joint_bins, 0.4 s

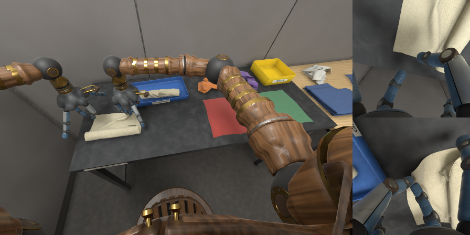R joints 7 82 -89 90 82 -91 -36, 624 152 50, 0 0 -100, -47 88 0, 0, tips 0 -7 180, 116 0 177, 0 11 179, -126 0 173. L joints 65 100 -103 112 -86 75 -75, 619 377 69, -1 0 -100, -50 -87 1, 40, tips 0 30 179, 146 0 157, 0 -29 179, -143 0 160. Torso joints 269. Base. Head -10 54. Camera 109 -9 653, 58 -10 -81, -17 -99 0

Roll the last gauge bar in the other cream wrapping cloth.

128 125 126 122 124 132 111 0 128 128 128 128 128 128 128 128 128 128 128 128 123 125 126 121 125 127 118 52 128 128 128 128 128 128 128 128 128 128 128 128 128 128 128 128 128 128
